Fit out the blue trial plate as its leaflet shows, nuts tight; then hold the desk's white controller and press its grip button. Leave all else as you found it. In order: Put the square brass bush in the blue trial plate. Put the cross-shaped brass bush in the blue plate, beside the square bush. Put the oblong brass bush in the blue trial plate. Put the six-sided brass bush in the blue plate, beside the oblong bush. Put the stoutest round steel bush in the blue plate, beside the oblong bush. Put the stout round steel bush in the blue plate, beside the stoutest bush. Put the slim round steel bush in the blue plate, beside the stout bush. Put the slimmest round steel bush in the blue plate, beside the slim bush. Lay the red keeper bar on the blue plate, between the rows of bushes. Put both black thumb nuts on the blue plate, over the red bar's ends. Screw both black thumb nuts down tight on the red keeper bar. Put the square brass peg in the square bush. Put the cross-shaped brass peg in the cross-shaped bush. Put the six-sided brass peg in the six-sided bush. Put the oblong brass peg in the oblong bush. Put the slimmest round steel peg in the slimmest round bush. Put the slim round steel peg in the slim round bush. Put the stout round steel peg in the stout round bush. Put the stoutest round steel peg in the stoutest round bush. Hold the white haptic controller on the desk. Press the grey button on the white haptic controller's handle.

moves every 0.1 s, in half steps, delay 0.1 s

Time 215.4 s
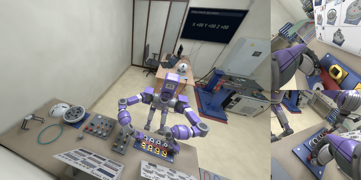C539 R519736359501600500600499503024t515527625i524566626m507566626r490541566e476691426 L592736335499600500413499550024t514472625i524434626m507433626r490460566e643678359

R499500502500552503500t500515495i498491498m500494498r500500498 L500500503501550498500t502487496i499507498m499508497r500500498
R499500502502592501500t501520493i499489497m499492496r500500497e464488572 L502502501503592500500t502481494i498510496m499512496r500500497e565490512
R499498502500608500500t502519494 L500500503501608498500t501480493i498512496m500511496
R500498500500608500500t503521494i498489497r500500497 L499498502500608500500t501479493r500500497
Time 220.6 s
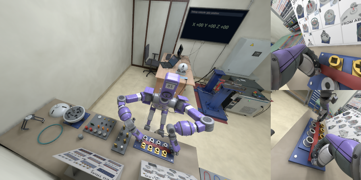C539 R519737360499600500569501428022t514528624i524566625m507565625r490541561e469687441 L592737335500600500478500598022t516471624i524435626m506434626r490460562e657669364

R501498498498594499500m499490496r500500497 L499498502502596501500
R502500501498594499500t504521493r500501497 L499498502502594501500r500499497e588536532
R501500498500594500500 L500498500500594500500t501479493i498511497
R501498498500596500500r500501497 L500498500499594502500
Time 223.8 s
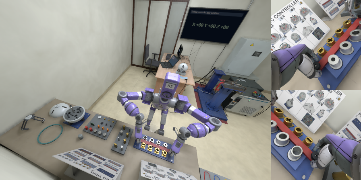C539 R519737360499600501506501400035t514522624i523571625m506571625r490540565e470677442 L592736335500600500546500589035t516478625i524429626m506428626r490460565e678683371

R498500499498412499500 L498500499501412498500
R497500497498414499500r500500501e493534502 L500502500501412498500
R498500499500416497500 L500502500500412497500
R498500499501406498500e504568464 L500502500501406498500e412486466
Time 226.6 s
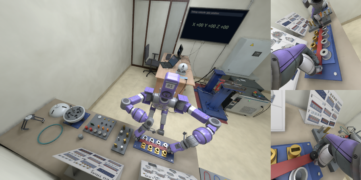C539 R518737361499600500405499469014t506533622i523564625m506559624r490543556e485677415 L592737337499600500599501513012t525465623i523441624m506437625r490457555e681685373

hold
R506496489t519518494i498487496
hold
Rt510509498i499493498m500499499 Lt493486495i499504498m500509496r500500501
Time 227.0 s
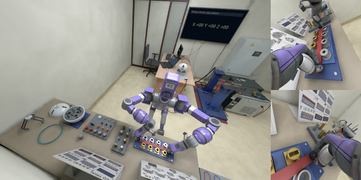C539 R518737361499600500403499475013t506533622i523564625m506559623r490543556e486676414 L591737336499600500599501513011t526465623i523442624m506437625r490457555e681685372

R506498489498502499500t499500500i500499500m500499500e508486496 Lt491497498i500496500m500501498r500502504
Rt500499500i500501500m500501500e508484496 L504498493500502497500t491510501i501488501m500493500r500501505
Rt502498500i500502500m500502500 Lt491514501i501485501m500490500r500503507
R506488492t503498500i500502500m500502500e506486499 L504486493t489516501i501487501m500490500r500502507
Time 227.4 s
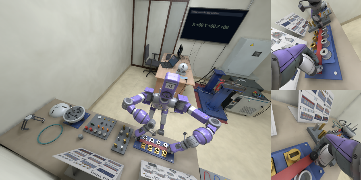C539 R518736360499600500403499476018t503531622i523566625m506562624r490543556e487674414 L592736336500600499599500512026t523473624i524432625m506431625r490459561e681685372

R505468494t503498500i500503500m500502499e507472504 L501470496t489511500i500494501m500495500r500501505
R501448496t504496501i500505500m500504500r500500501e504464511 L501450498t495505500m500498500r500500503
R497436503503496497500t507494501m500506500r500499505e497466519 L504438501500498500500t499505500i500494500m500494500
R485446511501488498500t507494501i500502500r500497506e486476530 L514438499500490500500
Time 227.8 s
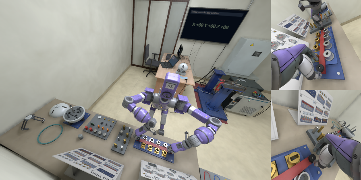C539 R518726360500600500403500474029t509525623i523571625m506568624r490542559e488668416 L593725335500600499599500513045t514484624i524424626m506423625r490460566e680682373

R472464521500478500500t506496501m500504501r500497507e466484550 L530442491500478500500
R459482531500468500500t504499501r500499505 L546452486501468498500m500499500
R452490536501464498500r500500504 L554454485501464498500
R449496536501462498500t502500500 L555458483500462500500
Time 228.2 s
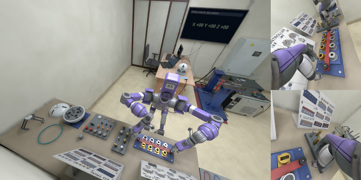C539 R510722366500600500412500453033t514523624i523571625m506570625r490540565e479667428 L602715332500600500594500535050t515486624i524420625m506421625r490460566e686678378

R451496534500462500500t501500500 L557460482500462500500
R451496534500462500500e453540588 L557460482500462500500e526506525
R449496536500462500500e457550592 L557458482500462500500e523508522
R448498538500462500500e465556593 L558460480500460500500e519508518
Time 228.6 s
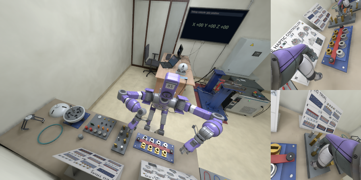C539 R501721373500600500425500433033t515523624i523571625m506570625r490540566e469675447 L612708329500600500583500556050t515486624i524420625m506421625r490460566e691679383

R449498536500462500500e475550593 L557458482500460500500e516504516
R449496536500460500500 L559458482501460498500e513504513
R449496536500460500500 L558460483501462498500e510502510
R452496536500462500500 L557460482500462500500
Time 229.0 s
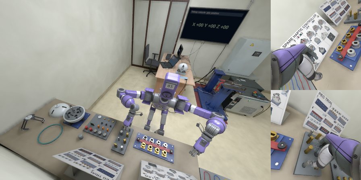C539 R491721380500600500446500416033t515523624i523571625m506570625r490540566e466684466 L624700325500600500564500577050t515486624i524420625m506421625r490460566e694680386

R453498534500466500500 L557460482500462500500
R461498528500470500500 L554460482500462497500
R471498520500478500500 L551462482500464497500
R481498510500486500500 L544468485498470499500e497496497
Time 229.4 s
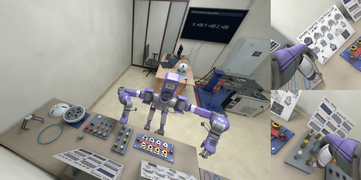C539 R483720386500600500466500406033t515523624i523571625m506570625r490540566e466689479 L635691321500600500541500591050t515486624i524420625m506421625r490460566e695678387

R493498505 L535476490500478500500e497504495
R499500502 L521488494500486500500
R500500500 L508494496
hold
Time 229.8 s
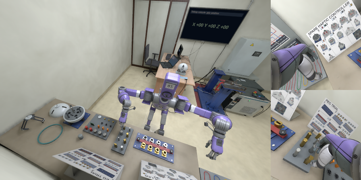C539 R482720387500600500468500405033t515523624i523571625m506570625r490540566e467690480 L640688320499600500530500595050t515486624i524420625m506421625r490460566e695679387

hold
hold
R502514501t501502500i500499500m500499500
R502528501t501508499i500496499m500497499r500500499
R500538503t500502500i500499500m500499500r500500501
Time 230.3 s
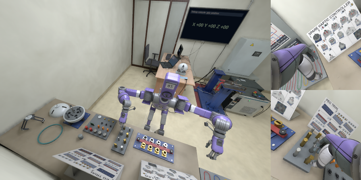C539 R482723387500600500468500405030t515525624i523570625m506569625r490540566e467690480 L640688320500600500530500595050t515486624i524420625m506421625r490460566e695679387

R502536501t500507498i500496499m500496499r500500499
R502534501t500501501i501497501m500497501r500500501
R502528501t500502501m500496501
R500514500t500501501i500497501m500497501
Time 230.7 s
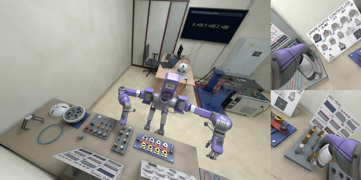C539 R482729387500600500468500405022t515529624i524566626m506566625r490540566e467691482 L640688320500600500530500595050t515486624i524420625m506421625r490460566e695679387

R500506500t500504500i500494500m500495500
Rt500505500i500493500m500494500
Ri500493500m500494500
Rt500501499i500498499m500499499
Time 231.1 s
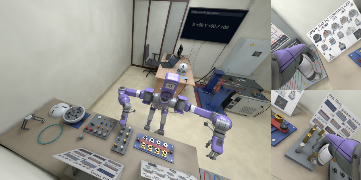C539 R482730387500600500468500405014t515531625i524560626m506560626r490540566e467692482 L640688320500600500530500595050t515486624i524420625m506421625r490460566e695679387

Rt501510497i499495498m500496498r500500498
Rt502518493i498492496m500494496r500500497
Rt502522492i498490496m500491496
R500496500i498489496r500500497
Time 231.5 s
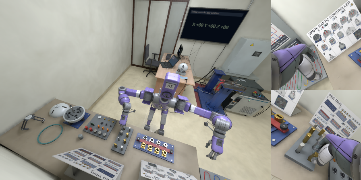C539 R482730387500600500468500405012t515534624i524560625m507560625r490540563e467692482 L640688320500600500530500595050t515486624i524420625m506421625r490460566e695679387

R500484500m499490496r500500497
R500470500
R500462500r500500497
R500458500
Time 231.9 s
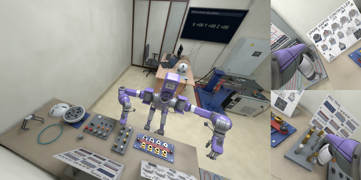C539 R482726387500600500468500405012t515534624i524560625m506560625r490540561e467691481 L640688320500600500530500595050t515486624i524420625m506421625r490460566e695679387

R500448500r500501497
R501436498
R505428497
R511430493r500501498
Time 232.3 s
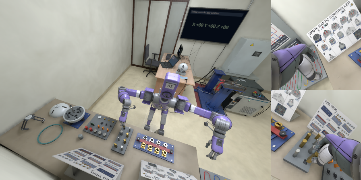C539 R482713387500600500468500405011t515534624i524560625m506560625r490541558e466688478 L640688320500600500530500595050t515486624i524420625m506421625r490460566e695679387

R519456490
R524478486
R517496488r500501499
hold
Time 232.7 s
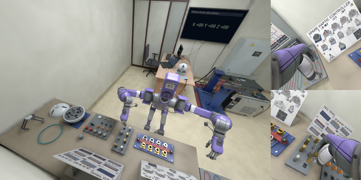C539 R486708384500600500468500405011t515534624i524560625m506560625r490542556e466685473 L640688320500600500530500595050t515486624i524420625m506421625r490460566e695679387

R500500500
hold
hold
hold
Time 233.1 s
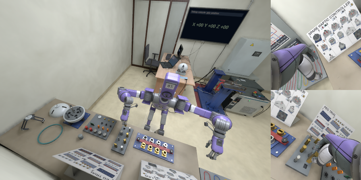C539 R486708384500600500468500405011t515534624i524560625m506560625r490543556e466685473 L640688320500600500530500595050t515486624i524420625m506421625r490460566e695679387

R519498490
R540498476500498500500t500517494m500489495
R566498461
R582500451
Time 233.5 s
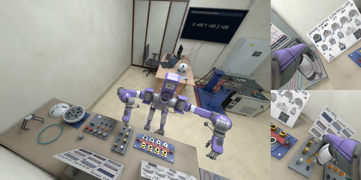C539 R493708380500600500468500405007t516536623i524556624m505560625r490543556e466683466 L640688320500600500530500595050t515486624i524420625m506421625r490460566e695679387

R594500446500498500500
R598500444
R598498444498498499500
R600500442
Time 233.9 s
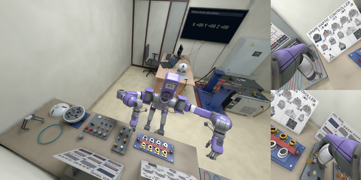C539 R513708369500600500469500405007t516536623i524556624m505560625r490543556e469677446 L640688320500600500530500595050t515486624i524420625m506421625r490460566e695679387

R598500444498498499500e545472399
R598498444e551470404
R598498444497498500500t499517494i498494498m500488494e558472408
R597500443497498500500e563480412
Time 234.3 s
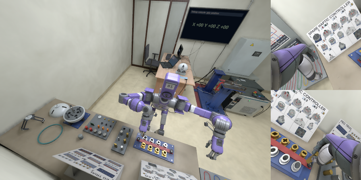C539 R533708357500600499471500404007t516536623i524556624m505560625r490543556e479671426 L640688320500600500530500595050t515486624i524420625m506421625r490460566e695679387

R596502444498498499500e569484417
R598498444498498499500e575484422
R597498445e580486429
R598498444498498499500e583492434
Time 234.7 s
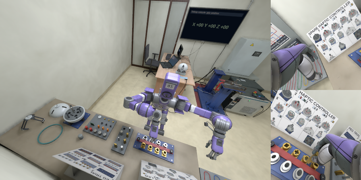C539 R553708345501600499472499404008t516536624i523557625m505560625r490543556e495668409 L640688320500600500530500595050t515486624i524420625m506421625r490460566e695679387

R597498443498498499500e589494439
R594502446497498500500t498517494e587498448
R581516453497498500500e577506457
R563532464e558516468
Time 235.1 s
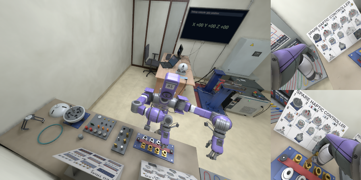C539 R572709334501600499473499404008t516536624i523556625m505560625r490543556e513667398 L640688320500600500530500595050t515486624i524420625m506421625r490460566e695679387

R532542480e531524479
R512540492e508518491
R500524500
R500508500
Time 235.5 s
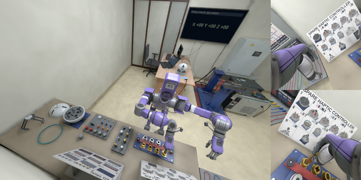C539 R576717332501600498473499404008t516536624i523556625m505560625r490543556e517671395 L640688320500600500530500595050t515486624i524420625m506421625r490460566e695679387

hold
hold
R499500502500492500500
R499502502500486500500t497517493i499494498
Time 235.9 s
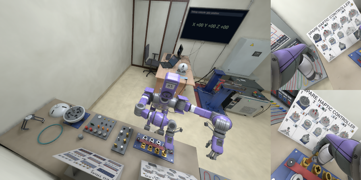C539 R576717332501600498475498403008t516536624i523556625m505560625r490543556e516671395 L640688320500600500530500595050t515486624i524420625m506421625r490460566e695679387

R500504500500480500500
R503506500500476500500
R501506498502476501500
R500506500502480501500
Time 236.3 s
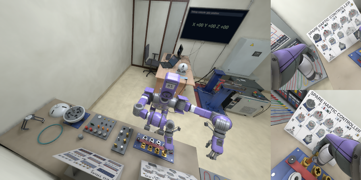C539 R577718331501600499492499400008t514536623i523556624m505561625r490543556e513673396 L640688320500600500530500595050t515486624i524420625m506421625r490460566e695679387

R502506501500488500500t499517493i499496498m500486493
R502510501500494500500
R500512500
R498514499
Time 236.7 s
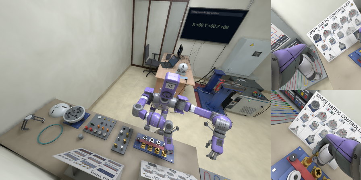C539 R577720332501600499496499400008t514536623i523556624m506561625r490543556e512675396 L640688320500600500530500595050t515486624i524420625m506421625r490460566e695679387

hold
hold
hold
R499514502
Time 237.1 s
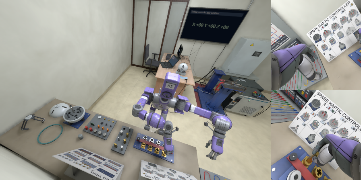C539 R577721331501600499496499400008t514536623i523556624m506561625r490543556e512676396 L640688320500600500530500595050t515486624i524420625m506421625r490460566e695679387

R500528500
R500538500e496514499
R502534501t499513496i500497500m500489495
R500524500t500505499i500499500m500497499
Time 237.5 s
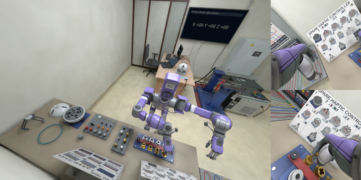C539 R577728332500600499496499400008t515535624i524556625m506560625r490543556e511678395 L640688320500600500530500595050t515486624i524420625m506421625r490460566e695679387

R498510499500502500500t499500500i500501500m500501500
Rt499499499i500502499m500502500
Rt499499499i500503500m500502500
Rt500498499i500503500m500503500 L500500500
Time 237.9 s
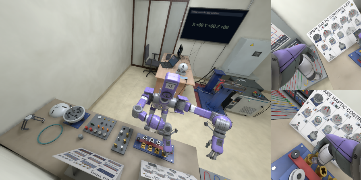C539 R577729332501600499495499400013t514533623i524558624m506563625r490543556e511679395 L640688320500600500530500595050t515486624i524420625m506421625r490460566e695679387

Rt500495500i500507501m500505500r500499502
Rt500493501i500510501r500499505
R500490500i500511501r500499505
R502472501i500506501m501501500r500499505
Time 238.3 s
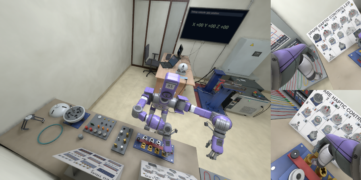C539 R576728331501600499495499400026t514527624i524567625m506567625r490542560e511679395 L640688320500600500530500595050t515486624i524420625m506421625r490460566e695679387

R499452502t501496500i500504500m501504500r500499505
R493440502t501494500i500504500m501506500r500499505
R475444505500502500500m500506500
R446464512500504500500e459476528
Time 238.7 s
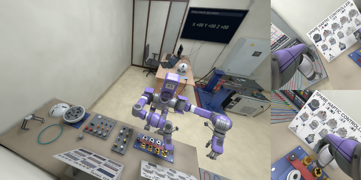C539 R575718332500600499495499400036t515521624i524573625m507573625r490540565e510674397 L640688320500600500530500595050t515486624i524420625m506421625r490460566e695679387

R418484518501508498500
R401498522501508498500
R391506524502510501500
R391506524502510501500
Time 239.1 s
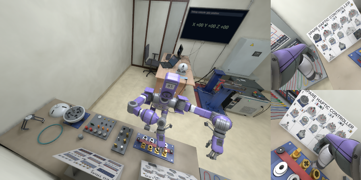C539 R553716337501600499488499401039t515520624i524573625m506574625r490540566e496674406 L640688320500600500530500595050t515486624i524420625m506421625r490460566e695679387

R391506524502510501500e433508559
R391506524502510501500e438506563
R393506523502510501500e441510565
R394506524500508500500e446516565
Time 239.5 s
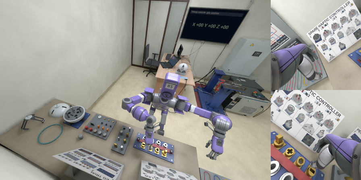C539 R534717341500600499482499402039t515520624i524573625m506574625r490540566e483676418 L640688320500600500530500595050t515486624i524420625m506421625r490460566e695679387

R390506523500508500500e451514568
R393506523502510501500
R391506524502510501500
R391504524500510500500
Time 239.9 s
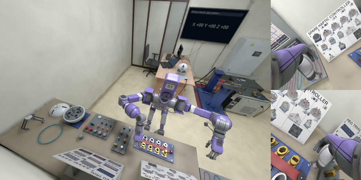C539 R511718346500600499476499403039t515520624i524573625m506574625r490540566e474680432 L640688320500600500530500595050t515486624i524420625m506421625r490460566e694680386

R394508524501510498500
R402506520502508501500e479508553
R417504519502508501500
R436502514
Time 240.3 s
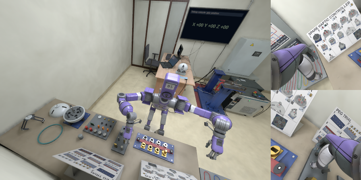C539 R492720351500600500470500405039t515520624i524573625m506574625r490540566e469682443 L640688320500600500530500595050t515486624i524420625m506421625r490460566e695679387

R458504510500504500500
R482502503
hold
hold
